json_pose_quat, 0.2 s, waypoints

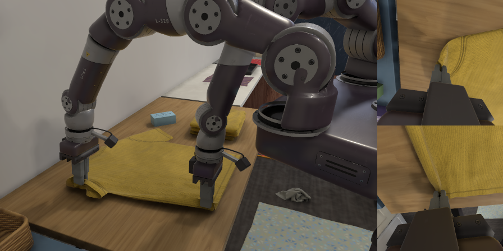R 246 199 31, -3 6 -100, 43 -90 -7, 5. L 529 402 57, 6 11 -99, 42 -90 -7, 5. Base. Camera -156 643 504, 67 -63 -40, -69 -73 0
{"right": {"position": [0.246, 0.199, 0.031], "rotation": [0.033, -0.975, -0.221, 0.008], "gripper": 0.005}, "left": {"position": [0.529, 0.402, 0.057], "rotation": [0.047, -0.974, -0.216, -0.042], "gripper": 0.005}, "base": [0.000, 0.000, 0.000]}

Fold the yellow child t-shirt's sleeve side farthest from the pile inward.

{"right": {"position": [0.252, 0.187, 0.048], "rotation": [0.052, -0.974, -0.221, 0.015], "gripper": 0.006}, "left": {"position": [0.543, 0.370, 0.095], "rotation": [0.094, -0.970, -0.211, -0.082], "gripper": 0.007}}
